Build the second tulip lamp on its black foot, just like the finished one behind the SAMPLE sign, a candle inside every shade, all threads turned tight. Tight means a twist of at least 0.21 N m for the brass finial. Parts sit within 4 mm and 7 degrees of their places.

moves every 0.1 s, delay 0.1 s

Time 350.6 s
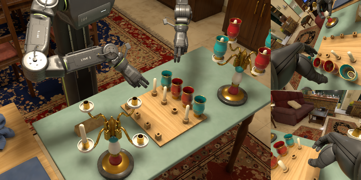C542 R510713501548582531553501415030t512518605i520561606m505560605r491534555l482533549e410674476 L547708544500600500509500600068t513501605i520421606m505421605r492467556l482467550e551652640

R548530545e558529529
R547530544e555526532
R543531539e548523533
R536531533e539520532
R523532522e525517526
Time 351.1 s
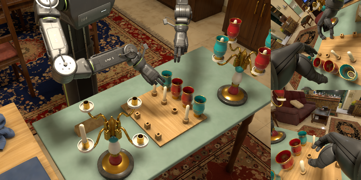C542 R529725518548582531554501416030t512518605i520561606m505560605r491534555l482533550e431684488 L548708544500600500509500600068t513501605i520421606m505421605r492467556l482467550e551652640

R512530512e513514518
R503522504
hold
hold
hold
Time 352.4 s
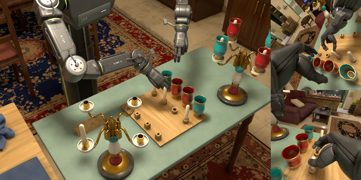C542 R534734522548582531553500415030t512518605i520561606m505560605r491534555l482533550e434688493 L548708544500600500509500600068t513501605i520421606m505421605r492467556l482467550e551652640

hold
hold
hold
R498506500
R498514501
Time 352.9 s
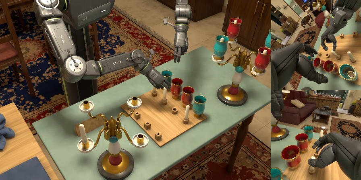C542 R534735522549582531553500415030t512518605i520561606m505560605r491534555l482533549e433688493 L548708544500600500509500600068t513501605i520421606m505421605r492467556l482467550e551652640

R498521501
R499524501t501503500i500495499m500498500
R499524500t501505500i500493499m500496500
R499521500t501505500i500494500m500496500e502506507
R498514500t500505500i500496500m501496500
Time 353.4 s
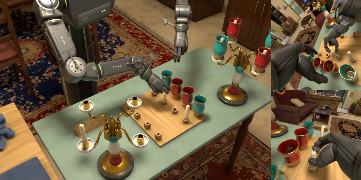C542 R534744522549582531554500416021t513522605i520555605m505557605r491534555l482533550e433692496 L548708544500600500509500600068t513501605i520421606m505421605r492467556l482467550e551652640

Rt500504500i500496500m501496500
Rt500504500i500495500m500496500
Rt500504500i500495500m500495500
Rt500505500i500495500m500495500
Rt499500500i500500499m500495500
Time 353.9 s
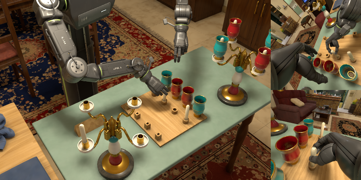C542 R534745522549582531553500415012t513526605i520550606m506551605r491534555l482533549e433692497 L548708544500600500509500600068t513501605i520421606m505421605r492467556l482467550e551652640

Rt500504499i500498499m500499500
R499498500t500509497i499496498m500498498r500500499
R499490500t501513496i499494499m499497498r500500497l501500498
R499480500t501510497i499495499
R499472500
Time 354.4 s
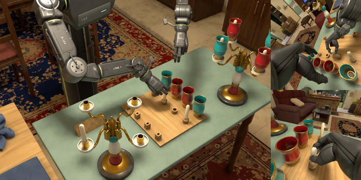C542 R534743522549582531553500415010t512528604i520550606m505551605r491534553l482533548e433692496 L548708544500600500509500600068t513501605i520421606m505421605r492467556l482467550e551652640

R498468500i499494498m500496498r500500498l500500498
R499466498500500500500r500500498e503485488
R499466492e502483487
R499466478500501500500r500500498l500501498e498479482
R499467463500502500500t501510497r500500498
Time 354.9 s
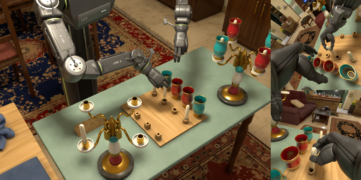C542 R534731520549582530553500415010t512527604i521549606m505551605r491533551l482534546e433686491 L548708544500600500509500600068t513501605i520421606m505421605r492467556l482467550e551652640

R499466449500503500500r500501498
R499465441500503500500t502510497r500501498l500501498
R500463436500503500500i498494498
R500463435500503501500t502511497m500495498r500501499e489468478
R500463434500503500500r500501499e491467480
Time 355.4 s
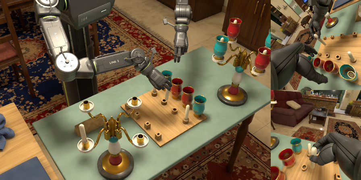C542 R534717497549582529550500413010t513528604i520549606m505551605r492534548l481535543e428676482 L548708544500600500509500600068t513501605i520421606m505421605r492467556l482467550e551652640

R499463434500503500500i499493498
R498463434500504500500r500501499
R497462434500504500500
R493462435500504500500t502512496
R489462436500504500500
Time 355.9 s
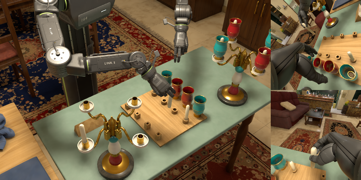C542 R534703471550582527546501411010t513527605i520549606m505550605r492536547l481535543e425664476 L548708544500600500509500600068t513501605i520421606m505421605r492467556l482467550e551652640

R482462438500504500500e488473489
R476462439
R471462441500503500500
R467463443500503500500
R464463445500504501500
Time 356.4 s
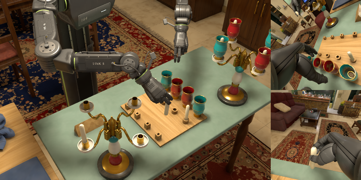C542 R526689447551582525542501409010t513528604i520549606m505551605r492536547l481535543e418655472 L547708544500600500509500600068t513501605i520421606m505421605r492467556l482467550e551652640

R463463445500504501500
R463463446500504500500
R463464446500503500500
R463464446500503500500e493483498
R464466447500503500500e499481498
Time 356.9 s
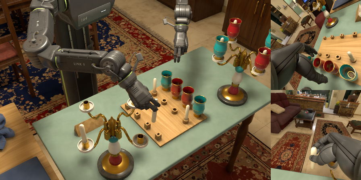C542 R511675425552583523538502407010t513528604i520549606m505551605r492536547l481535543e412649470 L547708544500600500509500600068t513501605i520421606m505421605r492467556l482467550e551652640

R467475453500503500500
R473488463500503500500
R482504476
R490516488
R496516496
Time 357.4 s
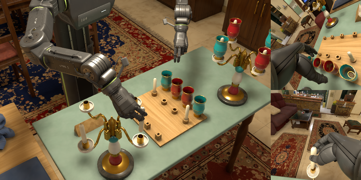C542 R502671411552583521535502406010t513528604i520549606m505551605r492536547l481535543e412646470 L547708544500600500509500600068t513501605i520421606m505421605r492467556l482467550e551652640

R498510500
Ri498492497
hold
hold
hold
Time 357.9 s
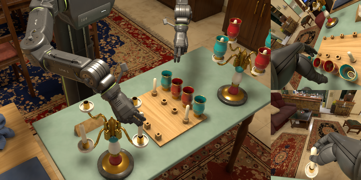C542 R502674410552583521534502406010t513528604i520549606m505550605r492536547l481535543e411647470 L547708544500600500509500600068t513501605i520421606m505421605r492467556l482467550e551652641

hold
hold
R500499503
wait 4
R499501501
R499503502499500500500
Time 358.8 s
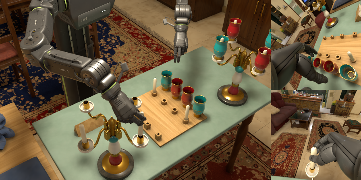C542 R502674411552583521534502406010t513528604i520549606m505550605r492536547l481535543e411647470 L547708544500600500509500600068t513501605i520421606m505421605r492467556l482467550e551652640

R498505502498500499500
R498506502
R498507502
R499507501
R499507501
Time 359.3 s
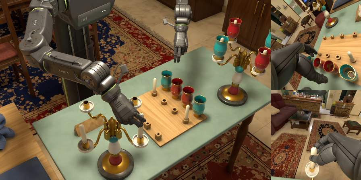C542 R502676411553583520534500406010t513528604i520549606m505550605r492536547l481535543e410649470 L547708544500600500509500600068t513501605i520421606m505421605r492467556l482467550e551652640

R499507501
R499506501
R498506501
R498506501
R499506502
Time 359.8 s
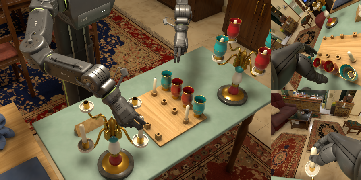C542 R502679411553583520534500406010t513528604i520549606m505550605r492536547l481535543e410650470 L547708544500600500509500600068t513501605i520421606m505421605r492467556l482467550e551652640

R499506502
R499507502
R499507501
R499507501
R499505501
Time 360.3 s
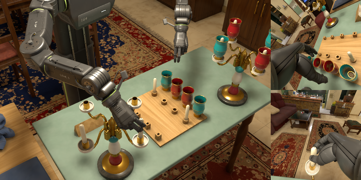C542 R502682411553583520534500406010t513528604i520549606m505550605r492536547l481535543e410652470 L547708544500600500509500600068t513501605i520421606m505421605r492467556l482467550e551652640

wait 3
Rt500506498i499496498m500498499
Rt499500500i500499500m500499500
Rt500499500i500501500m500501500
R499498501t500499500i500502500m500502500
R499489501t500498500i500502500m500503500
R499477501t500497500i500503500m500503500
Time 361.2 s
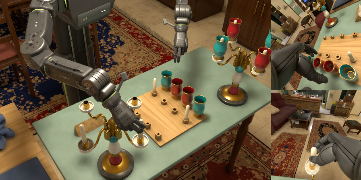C542 R502683411553583520534500406014t513525605i520551606m505552605r492536547l481535543e410652470 L547708544500600500509500600068t513501605i520421606m505421605r492467556l482467550e551652640

R499466502t500492500i500510500m500508500r500500502l501499502
R499460503500499500500t500494500r500499503l500499502
R500454507499495501500r500499506l500498505
R501454514498490502500i500502500r500499505l500499503e505478499
R505472530497486502500
